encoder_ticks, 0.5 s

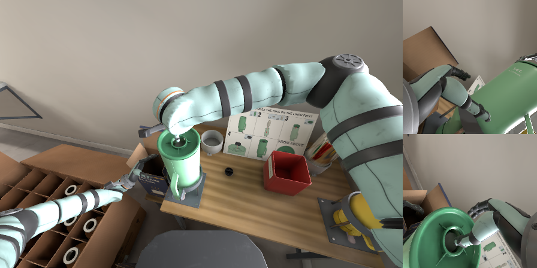R joints 102 27 -81 108 86 -98 126, 431 83 382, 7 2 -100, 98 19 7, 58, tips 13 4 105, 18 75 105, 4 75 105. L joints 27 50 -72 68 15 80 92, 413 207 183, -4 -95 31, -100 3 -5, 81, tips 13 11 103, 17 -85 105, 3 -90 105. Torso joints 309. Base. Head 0 45. Camera 107 2 735, 66 0 -75, 0 -100 0
3204,2353,1122,3276,3027,928,3487,58,13,4,105,18,75,105,4,75,105,2356,2616,1227,2821,2214,2957,3097,81,13,11,103,17,-85,105,3,-90,105,309,0,0,2048,2049,2561

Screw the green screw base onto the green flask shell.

3041,2425,1244,3218,3069,1417,2445,59,13,3,105,18,75,105,4,75,105,2355,2616,1227,2819,2213,2959,3097,81,13,10,103,18,-89,104,3,-91,105,309,0,0,2048,2049,2560
